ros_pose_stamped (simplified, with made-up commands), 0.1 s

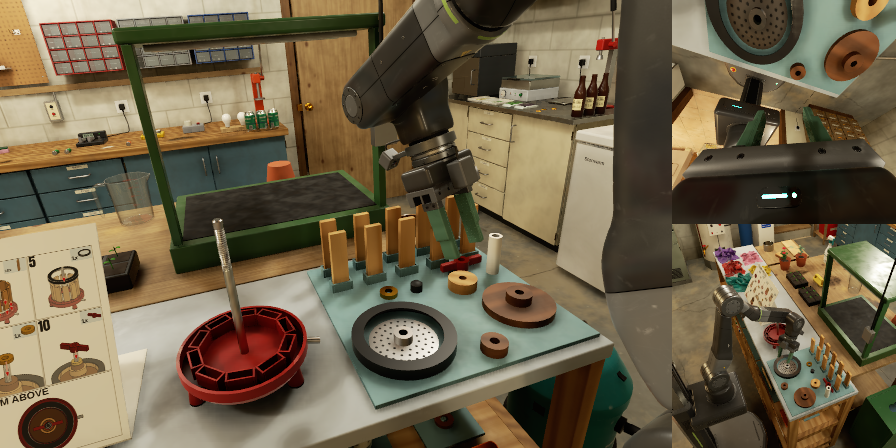R 426 -27 205, -35 -19 -92, 46 -89 1, 54. Base. Camera -14 273 471, 88 -24 -41, -29 -96 -7
pose: {position: {x: 0.4262, y: -0.0272, z: 0.2047}, orientation: {x: 0.952, y: 0.232, z: -0.194, w: 0.050}}
gripper: {position: 0.0539}
base: {forward: 0.0000, left: 0.0000, turn_left: 0.000}

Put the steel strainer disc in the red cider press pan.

pose: {position: {x: 0.4420, y: -0.0053, z: 0.1617}, orientation: {x: 0.924, y: 0.286, z: -0.241, w: 0.076}}
